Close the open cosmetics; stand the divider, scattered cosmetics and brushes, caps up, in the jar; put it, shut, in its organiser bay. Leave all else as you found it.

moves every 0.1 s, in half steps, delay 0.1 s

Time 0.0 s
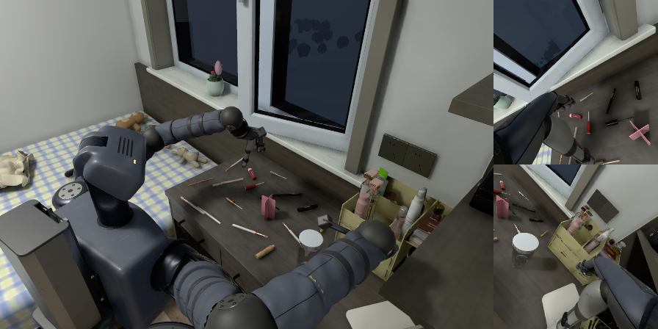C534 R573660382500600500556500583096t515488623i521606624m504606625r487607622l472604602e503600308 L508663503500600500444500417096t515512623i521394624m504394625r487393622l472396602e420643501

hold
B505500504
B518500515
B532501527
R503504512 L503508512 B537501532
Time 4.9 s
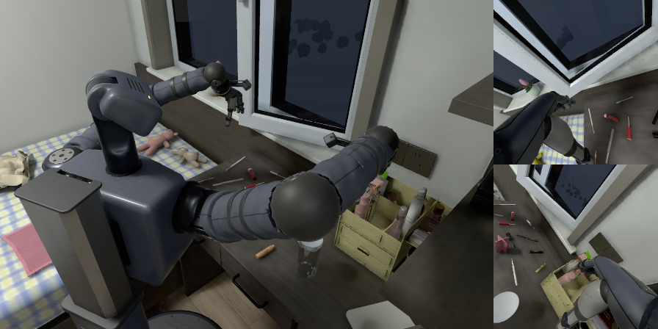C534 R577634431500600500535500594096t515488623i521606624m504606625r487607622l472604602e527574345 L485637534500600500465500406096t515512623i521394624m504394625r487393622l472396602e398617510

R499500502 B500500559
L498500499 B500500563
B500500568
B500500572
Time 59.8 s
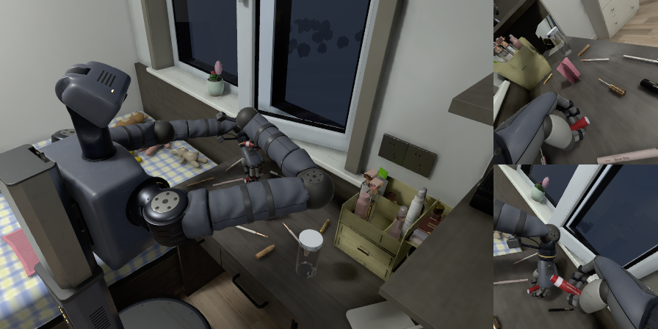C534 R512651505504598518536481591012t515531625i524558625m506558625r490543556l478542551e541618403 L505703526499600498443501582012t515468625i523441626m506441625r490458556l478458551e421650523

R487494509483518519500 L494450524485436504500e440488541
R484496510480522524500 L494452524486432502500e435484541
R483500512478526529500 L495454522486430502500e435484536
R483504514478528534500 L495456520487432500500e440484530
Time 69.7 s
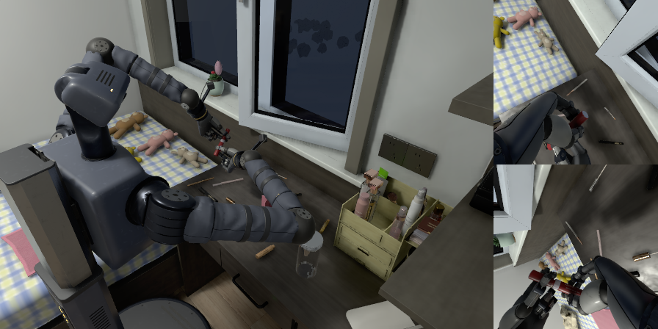C534 R476669523421492561523588541012t514531624i524557626m507558625r490543556l478542551e537655408 L482661534577560477530435430003t516463623i523446623m506444624r490457556l478458551e383578525

hold
R500500500
Lt499494498i499504499
Lt500498499i500502499m500502499
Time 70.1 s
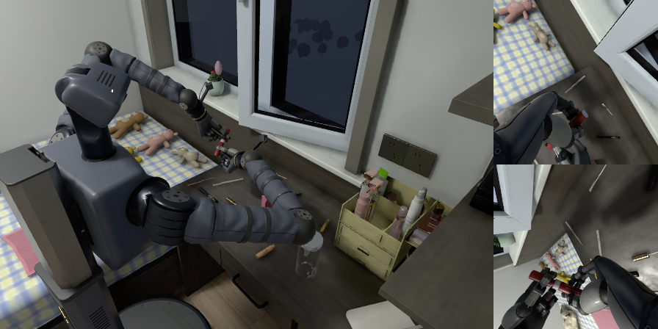C534 R476669523421492561523588541012t514531624i524557626m507558625r490543556l478542551e537655408 L482661534578557475527433431002t516462623i523446623m506444624r490457556l478458551e381580527

Lt500501500i500499500m500499500
Lt500502500i500498500m500498500
Lt500503500i500497500m500497500
Lt500504500i500496500m500496500
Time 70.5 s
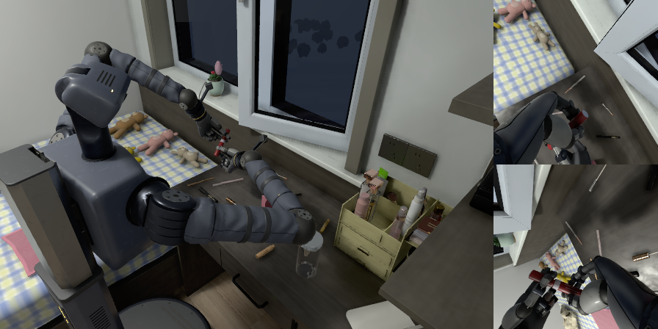C534 R476669523421492561523588541012t514531624i524557626m507558625r490543556l478542551e536655408 L482661534578557475527432432006t516464623i523444624m507443624r490457556l478458551e380580527

Lt499510501i500487501m500487500r500501502l500500502
Lt499510501i500485501m500485500r500502506l501502505
L500498500t499508501i500486501m500489501r500501505l500501503
Ri499491497m499494498 Li500496501m500498501r500501503l501502505
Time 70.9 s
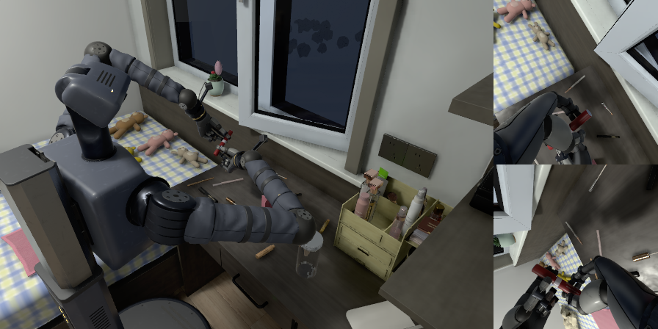C534 R476669523421492561523588541012t517531625i524558626m507557624r490543556l478542551e536655408 L482661534578557475527432432027t515473624i524431625m507430624r490458558l478459553e380580527

L500498500t500502500i500501500r500502503
R498496499499498493500 L489490504i500503500r500502503e478510510
R496494498499498484500 L474482508t500501500i500502500r500501503l500500502e455520517
R490490498497496472500 L454470510499498502500e435524517
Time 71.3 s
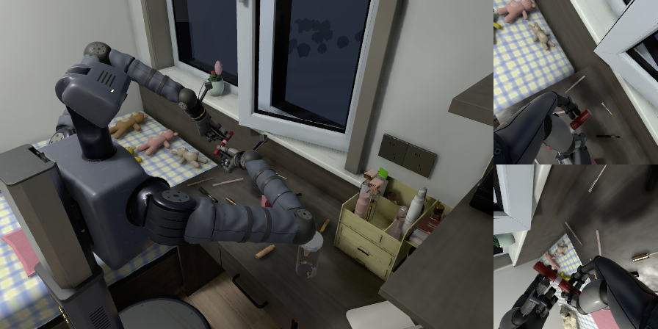C534 R476669523421495561526588540012t518531625i525558626m506557625r490543556l478542551e537653409 L480660534578557475527432432034t515477624i524428625m507428625r490461564l479461558e375582529

R488490497497494463500t501517494 L440456512496494509500e428526513
R489488495501492454500 L439446514486482526500r500499501e456510504
R489486495505492445500 L443446509476470544500
R490486493510492443500 L459450503465468552500
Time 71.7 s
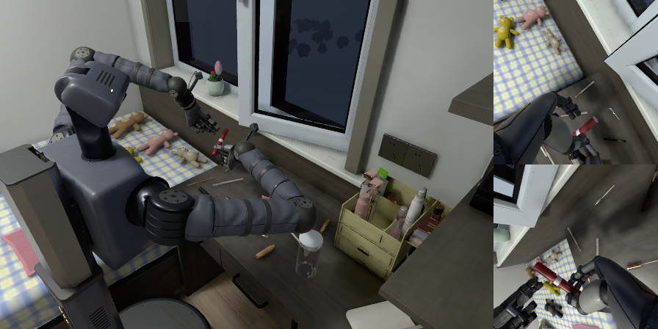C534 R474668522420516557545579541012t517531624i525558626m506557625r490543556l478542551e538647413 L469652537574563477538432437034t515477624i524429625m507428625r490461565l478461559e366585530

R490488493517492444500 L470460499458470553500
R487490494521494448500t500517495 L476470500453472551500
R486490496526494452500 L480478500448476547500
R486492496526494461500e498504505 L487488499450480537500
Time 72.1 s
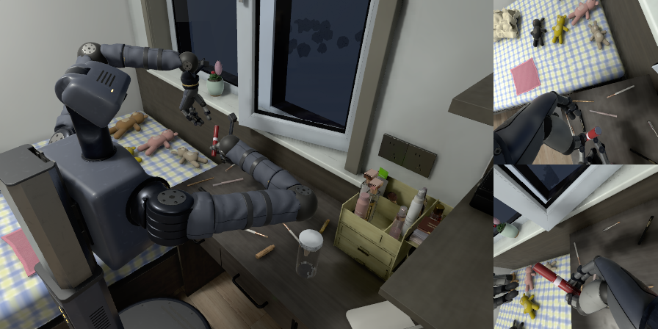C534 R472666520429542557570549552012t517531624i525558626m506557625r490543556l478542551e537642417 L460643538552580470575441470034t515477624i524429625m507428625r490460566l478461559e376582528

R489494495521496472500e498504504 L494498495458486529500
R494494495517498481500e497508501 L500508489469490519500
R495496496513498486500e498510499 L504516486482494510500
L502512490
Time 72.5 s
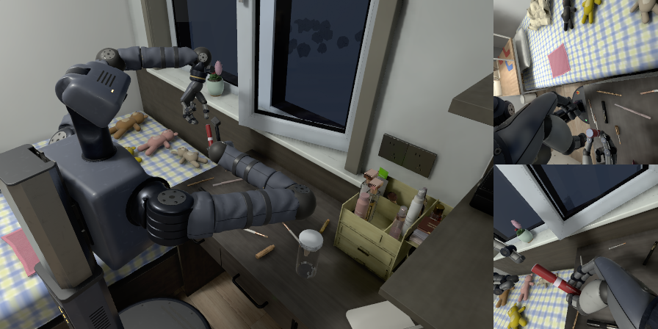C534 R470665520438548562577522560012t516531624i525558626m506558625r490543556l478542551e537643418 L457642536538578450589454496034t515477624i524429625m507428625r490460566l478461559e387587530

R496500498503500499500 L499504497497500501500
L500500500
hold
hold
